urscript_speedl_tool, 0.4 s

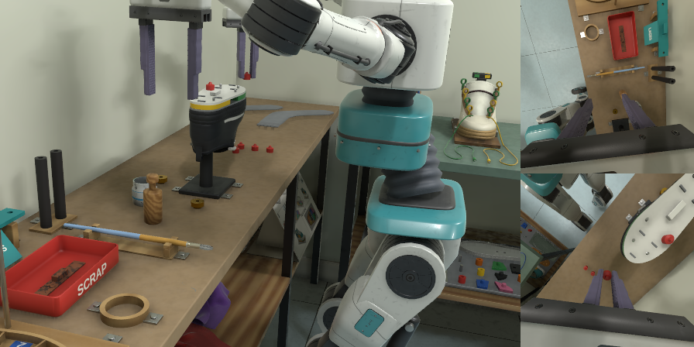R -25 243 1523, 0 100 0, -95 0 -30, 19. L -147 193 998, 0 100 0, -96 0 28, 70. Base. Camera 485, 1 32 95, 100 -4 0

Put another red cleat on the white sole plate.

speedl(in_tool([0.202, 0.145, -0.080, 0.00, 0.00, -1.90]), a=5) # right
rq_move(254) # right
speedl(in_tool([0.000, 0.000, 0.000, 0.00, 0.00, 0.00]), a=5) # left
rq_move(116) # left
set_base([0.000, 0.000, 0.000])
